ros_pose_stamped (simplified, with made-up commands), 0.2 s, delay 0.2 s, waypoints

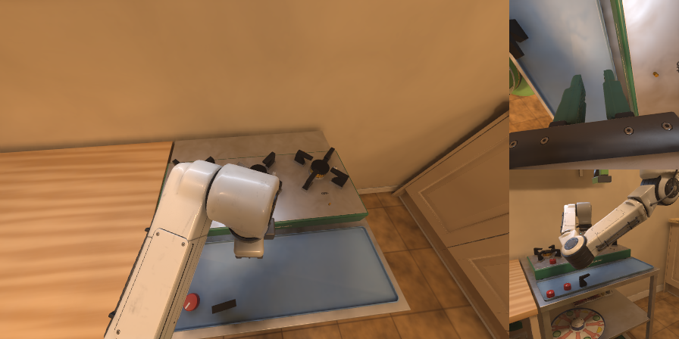R 610 234 909, 1 0 -100, 99 17 1, 27. Base. Head 10 54. Camera 514 208 1328, 58 10 -81, 17 -98 0
pose: {position: {x: 0.6100, y: 0.2340, z: 0.9086}, orientation: {x: 0.645, y: 0.764, z: 0.003, w: 0.004}}
gripper: {position: 0.0266}
base: {forward: 0.0000, left: 0.0000, turn_left: 0.000}
head: {pan: 0.175, tilt: 0.941}

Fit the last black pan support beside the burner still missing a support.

pose: {position: {x: 0.5513, y: 0.2575, z: 0.8963}, orientation: {x: 0.590, y: 0.807, z: 0.000, w: 0.001}}
base: {forward: 0.0000, left: 0.0003, turn_left: 0.000}
